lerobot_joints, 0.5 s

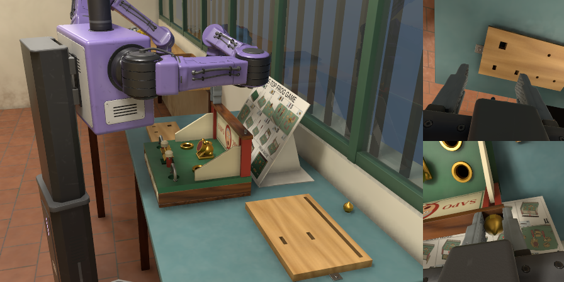R joints 89 15 94 95 -53 -115 -45, 442 33 215, 0 0 -100, 29 96 0, 27. L joints 165 49 -6 123 -47 -60 31, 401 369 170, 0 0 -100, -20 -98 0, 69. Torso joints 788. Base. Camera -299 -1202 653, 47 80 -38, 86 -50 0
{"right_j1.pos": 88.7, "right_j2.pos": 14.7, "right_j3.pos": 94.4, "right_j4.pos": 95.3, "right_j5.pos": -52.5, "right_j6.pos": -115.4, "right_j7.pos": -44.5, "right_grip.pos": 29, "left_j1.pos": 165.0, "left_j2.pos": 49.4, "left_j3.pos": -5.9, "left_j4.pos": 122.6, "left_j5.pos": -47.2, "left_j6.pos": -60.3, "left_j7.pos": 31.4, "left_grip.pos": 73, "t1.pos": 788.1, "forward.pos": 0.0, "left.pos": 0.0, "turn_left.pos": 0.0}

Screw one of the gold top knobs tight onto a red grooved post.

{"right_j1.pos": 100.5, "right_j2.pos": 13.7, "right_j3.pos": 82.6, "right_j4.pos": 94.2, "right_j5.pos": -48.7, "right_j6.pos": -101.7, "right_j7.pos": 16.4, "right_grip.pos": 26, "left_j1.pos": 165.2, "left_j2.pos": 49.3, "left_j3.pos": -6.0, "left_j4.pos": 122.6, "left_j5.pos": -47.0, "left_j6.pos": -60.4, "left_j7.pos": 31.3, "left_grip.pos": 73, "t1.pos": 787.7, "forward.pos": -0.1, "left.pos": 0.0, "turn_left.pos": 0.0}
